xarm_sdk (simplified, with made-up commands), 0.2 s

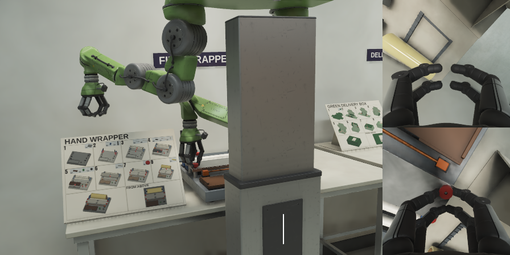R 288 128 111, -1 0 -100, -49 87 0, 20, tips 18 -18 147, 18 18 147, -18 5 142, -18 -6 142. L 497 493 311, 0 0 -100, -57 82 0, 14, tips 18 15 131, 18 -15 131, -18 -15 130, -18 15 131. Base. Camera -934 522 462, 94 -31 -15, -32 -95 -4
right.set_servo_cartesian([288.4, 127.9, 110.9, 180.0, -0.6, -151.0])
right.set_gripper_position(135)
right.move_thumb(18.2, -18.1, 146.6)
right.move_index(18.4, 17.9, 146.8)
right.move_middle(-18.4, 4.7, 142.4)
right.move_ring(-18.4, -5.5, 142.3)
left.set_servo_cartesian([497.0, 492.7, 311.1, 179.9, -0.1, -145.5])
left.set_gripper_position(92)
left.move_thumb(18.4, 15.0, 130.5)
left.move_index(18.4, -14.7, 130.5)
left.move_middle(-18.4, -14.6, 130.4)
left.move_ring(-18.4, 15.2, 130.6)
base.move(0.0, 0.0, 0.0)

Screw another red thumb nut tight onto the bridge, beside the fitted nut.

right.set_servo_cartesian([290.3, 119.9, 110.4, 180.0, -0.7, -176.9])
right.set_gripper_position(36)
right.move_thumb(18.2, 6.2, 135.6)
right.move_index(18.4, -16.3, 128.8)
right.move_middle(-18.4, -15.2, 130.5)
right.move_ring(-18.4, 14.0, 131.4)
left.set_servo_cartesian([497.1, 492.8, 311.0, 179.9, -0.1, -145.5])
left.move_thumb(18.4, 15.3, 130.5)
left.move_index(18.4, -14.5, 130.4)
left.move_middle(-18.4, -14.7, 130.3)
left.move_ring(-18.4, 15.3, 130.5)
base.move(0.1, 0.0, 0.0)
